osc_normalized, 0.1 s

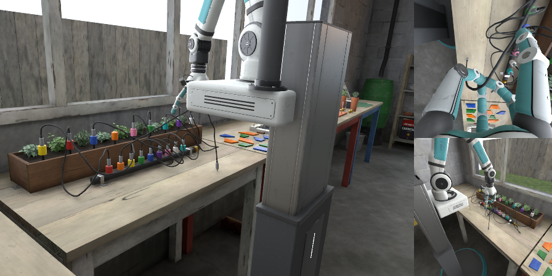R 380 -94 249, 0 0 -100, 67 -75 0, 0, tips 0 -6 133, 89 -29 145, 6 5 134, -6 5 134, -89 -29 145. Base. Camera -383 826 455, 59 -77 -25, -78 -62 5

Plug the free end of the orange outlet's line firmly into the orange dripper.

[0.007, -0.073, -0.019, 0.000, 0.001, 0.048, 1.00, 0.000, 0.000, 0.000, 0.000, 0.000, 0.000, 0.000, 0.000, 0.000, 0.000, 0.000, 0.000, 0.000, 0.000, 0.000, 0.000, 0.000, 0.000]
